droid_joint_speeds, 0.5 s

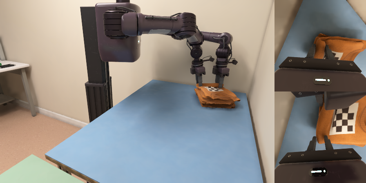R joints 90 -16 -109 58 -68 -1 154, 516 148 74, 21 4 -98, 20 -98 0, 28. L joints 81 13 -88 41 -81 -6 -50, 633 139 69, 3 -3 -100, 21 -98 3, 32. Torso joints 734. Base. Camera 268 -934 431, -14 92 -37, 99 15 0

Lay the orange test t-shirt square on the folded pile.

[0.04, 0.11, 0.18, 0.15, -0.08, -0.07, 0.01, 0.71, 0.05, -0.04, -0.10, -0.06, -0.08, -0.09, 0.00, 0.71, 0.002, 0.000, 0.000, 0.000]
